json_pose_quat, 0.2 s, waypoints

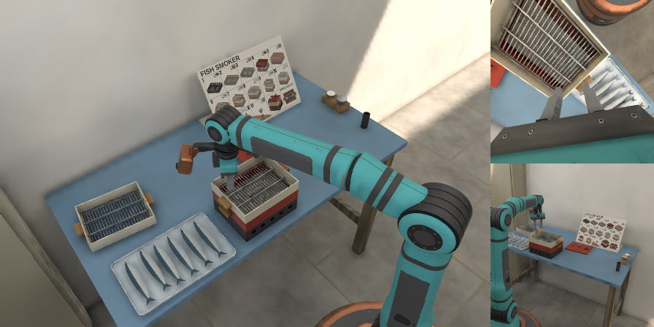R 568 307 1001, 1 -1 -100, -94 33 -1, 38. Base. Camera -237 556 1933, 65 -24 -72, -38 -92 -3
{"arm": {"position": [0.568, 0.307, 1.001], "rotation": [0.000, 0.579, -0.815, 0.005], "gripper": 0.038}, "base": [0.000, 0.000, 0.000]}

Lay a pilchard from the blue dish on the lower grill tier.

{"arm": {"position": [0.558, 0.354, 0.991], "rotation": [-0.001, 0.483, -0.876, 0.002]}}
